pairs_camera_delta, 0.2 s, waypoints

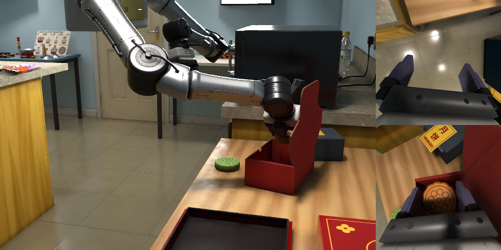R 283 16 1168, 36 51 78, 87 14 -48, 67. L -7 -162 1450, 20 98 -4, -62 9 -78, 94. Base. Camera 453, 0 -96 -27

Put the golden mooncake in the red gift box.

R: position x=+0 y=+17 z=+6 rotation rx=-0.1 ry=+0.1 rz=+0.0 grip=-2 | L: position x=+0 y=+0 z=+0
